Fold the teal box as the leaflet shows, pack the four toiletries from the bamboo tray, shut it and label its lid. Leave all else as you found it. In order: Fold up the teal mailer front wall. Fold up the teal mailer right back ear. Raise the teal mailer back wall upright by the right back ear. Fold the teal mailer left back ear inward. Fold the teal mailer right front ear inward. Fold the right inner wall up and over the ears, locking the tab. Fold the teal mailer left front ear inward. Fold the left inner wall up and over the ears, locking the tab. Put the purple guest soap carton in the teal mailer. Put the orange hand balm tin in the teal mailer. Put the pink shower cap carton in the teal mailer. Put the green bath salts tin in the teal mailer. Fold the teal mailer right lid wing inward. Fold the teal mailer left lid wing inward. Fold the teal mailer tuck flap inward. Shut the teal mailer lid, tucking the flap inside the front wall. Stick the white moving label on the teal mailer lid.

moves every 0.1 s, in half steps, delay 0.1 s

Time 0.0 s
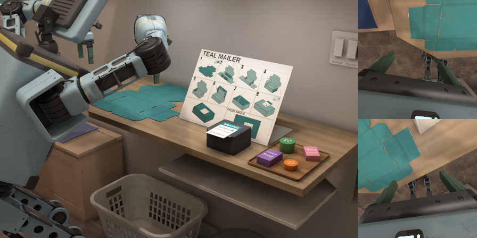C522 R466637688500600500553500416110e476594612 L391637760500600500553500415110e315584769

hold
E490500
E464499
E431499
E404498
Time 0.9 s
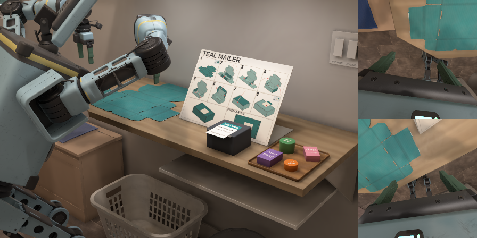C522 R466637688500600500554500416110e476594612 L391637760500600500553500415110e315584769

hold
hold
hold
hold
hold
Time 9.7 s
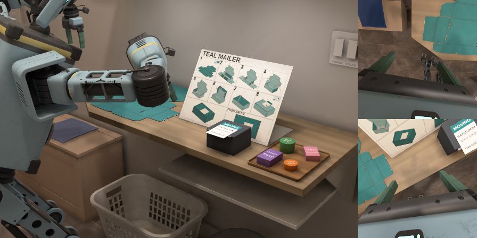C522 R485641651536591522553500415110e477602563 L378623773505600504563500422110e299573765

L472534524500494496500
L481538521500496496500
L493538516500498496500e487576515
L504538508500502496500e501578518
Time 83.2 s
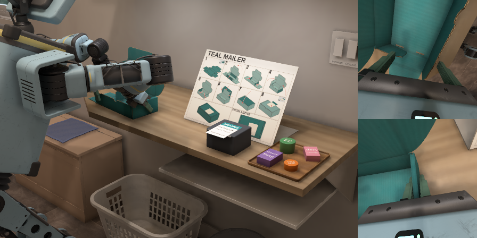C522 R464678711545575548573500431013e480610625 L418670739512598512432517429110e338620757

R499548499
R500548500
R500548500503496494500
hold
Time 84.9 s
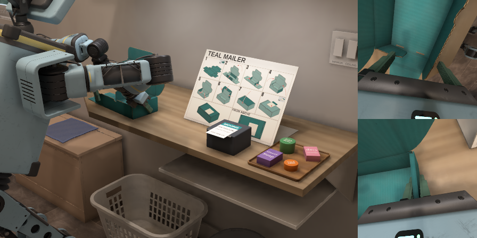C522 R464679711544576547573500431013e480610625 L418670739512598512432517429110e338620757

L505512506
L505518509
L505520509
L505522509
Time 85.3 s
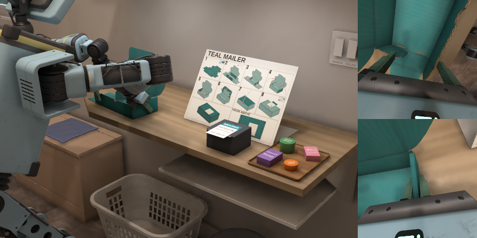C522 R464679711544576547573500431013e480610625 L418670739513598513432518429109e338620757

L504524507
hold
L503522506
L503514506
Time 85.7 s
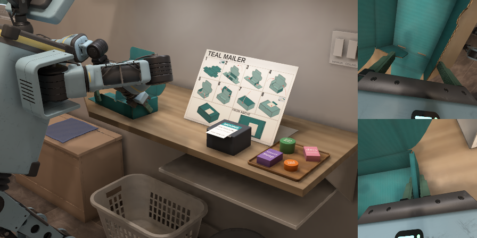C522 R464679711544576547573500431013e480610625 L418671740514598514433520429109e338620757

L501506504
L500504503
hold
hold
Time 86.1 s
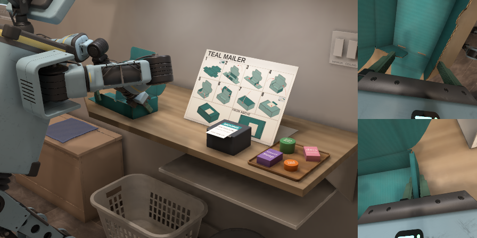C522 R464679711544576547573500431013e480610625 L418670740513598513432519429110e338620757

L503502506497504506500
L505496509496508507500
L510496510496506504500
L512498513
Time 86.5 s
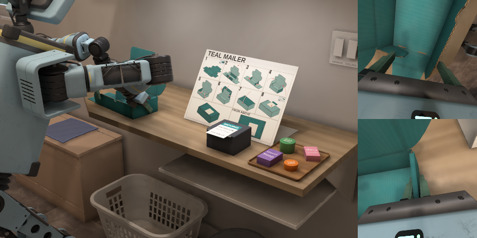C522 R464679711543577548573501432013e480610625 L419669740511599511429516431110e339619757

R501548499 L511502512
L510504510
L510510507
L508514506
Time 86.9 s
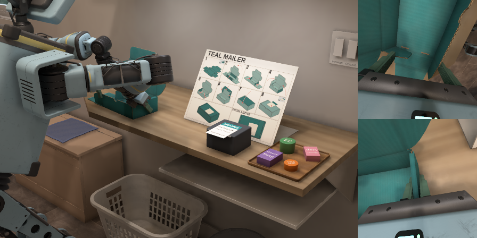C522 R464679711543577548573501432013e480609625 L420669742511599510429515431110e340619756

L505518506
L505520506
hold
hold
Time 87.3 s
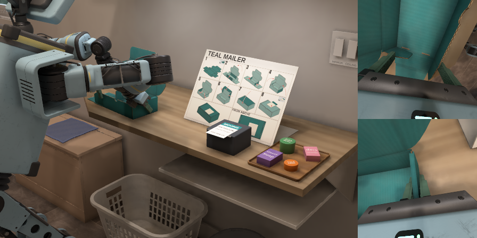C522 R464679711543577548573501432013e480610625 L421669742512599511429516431110e340619756

hold
R506540500504504493490 L503518506
R507532502504510493510 L500518503497498503496
R508522503504510493500 L499518501
R508512503 L499516501498498504496
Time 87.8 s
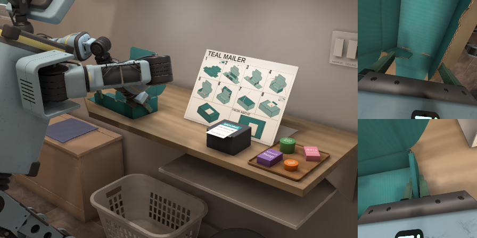C522 R464679711544577546571501430015e480610626 L420669742512599512430517431106e340620756

R508504506 L497516500
R507498504 L499514501497500503500
R507496504504502493491 L497514503
R507496504
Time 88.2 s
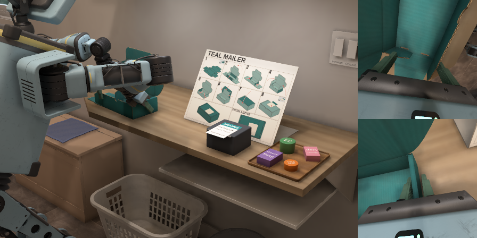C522 R464678711546576546571501429023e480610625 L420670741512599512430517431103e340620757

hold
hold
hold
hold
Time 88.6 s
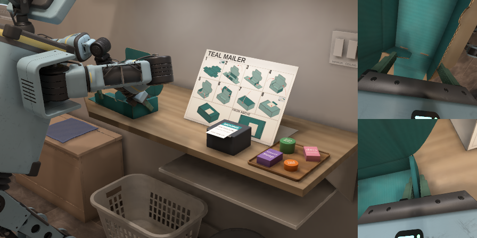C522 R465677711548574547570500429014e480610625 L420670742512599512430517431103e339620757

R501500501496506496497
R503500503493508496486
R503500503
R506504500500500500500e501494499
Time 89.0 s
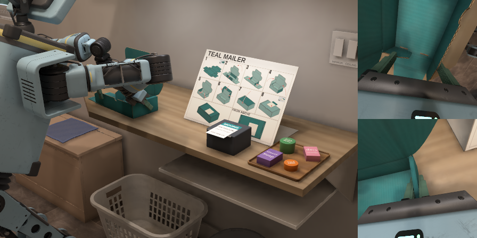C522 R465676712550574544568498427009e479610627 L420670742512599512430517431103e339620757

R504504499501498501500
R504504499503498503500
R501506499
R501510499
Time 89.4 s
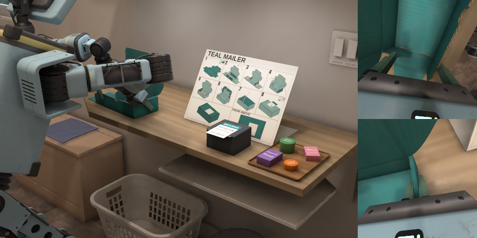C522 R465677712549574546569499428009e479609627 L420670742513598512430517431103e339620757

R501514499
R501520499
R501524499
R501528499
